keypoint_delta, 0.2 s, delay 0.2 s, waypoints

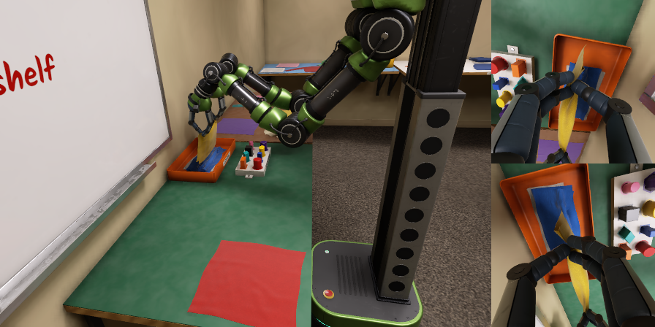R -154 409 1269, -3 100 1, 95 3 -30, 0, tips 0 -12 143, 12 1 145, -12 0 144. L -192 411 1090, -4 100 0, -99 -4 13, 0, tips 0 6 144, 12 -7 146, -12 -6 145. Base. Camera 614, -3 46 89, 100 6 0

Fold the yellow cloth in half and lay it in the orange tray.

R499501499500499500500499501t500501500i500500500m500500500 L498501499502500500502499500t500497499i500503499m500502499 B500442499
